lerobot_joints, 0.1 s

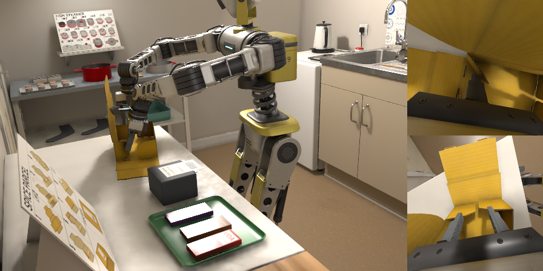R joints 79 41 -89 94 -99 84 -32, 472 -185 929, 2 0 -100, -100 7 -2, 55. L joints 83 16 -105 86 -115 62 -107, 516 12 894, 35 -10 -93, -12 -99 6, 0. Torso joints 457. Base. Camera 612 1445 1434, -24 -91 -34, -96 28 -6
{"right_j1.pos": 79.5, "right_j2.pos": 41.3, "right_j3.pos": -89.3, "right_j4.pos": 94.3, "right_j5.pos": -99.1, "right_j6.pos": 83.5, "right_j7.pos": -32.4, "right_grip.pos": 50, "left_j1.pos": 83.4, "left_j2.pos": 16.2, "left_j3.pos": -104.8, "left_j4.pos": 86.1, "left_j5.pos": -115.2, "left_j6.pos": 62.3, "left_j7.pos": -107.0, "left_grip.pos": 0, "t1.pos": 457.2, "forward.pos": 0.0, "left.pos": 0.0, "turn_left.pos": 0.0}

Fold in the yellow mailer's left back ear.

{"right_j1.pos": 78.5, "right_j2.pos": 40.7, "right_j3.pos": -90.0, "right_j4.pos": 92.6, "right_j5.pos": -99.2, "right_j6.pos": 83.0, "right_j7.pos": -33.4, "right_grip.pos": 51, "left_j1.pos": 82.5, "left_j2.pos": 23.4, "left_j3.pos": -102.3, "left_j4.pos": 87.0, "left_j5.pos": -107.2, "left_j6.pos": 58.7, "left_j7.pos": -116.4, "left_grip.pos": 0, "t1.pos": 456.4, "forward.pos": -0.1, "left.pos": 0.0, "turn_left.pos": 0.0}
